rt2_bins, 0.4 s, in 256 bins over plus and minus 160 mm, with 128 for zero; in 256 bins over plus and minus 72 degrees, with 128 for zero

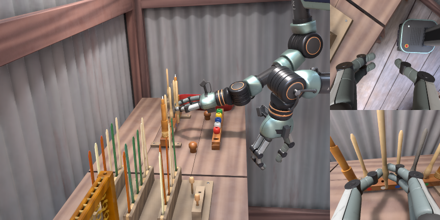R 490 -330 114, 81 -53 -24, -55 -83 -1, 7, tips 0 -12 144, 12 11 146, -12 13 146. L 429 162 106, 0 -22 -98, -100 0 0, 41, tips 0 30 146, 12 -28 147, -12 -28 146. Base. Camera 993 929 613, -31 -88 -35, -93 36 -7

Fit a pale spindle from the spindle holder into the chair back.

0 150 123 125 128 128 130 255 128 128 128 128 128 128 128 128 127 128 128 128 128 128 128 172 128 128 128 128 128 128 128 128 128 128 128 128
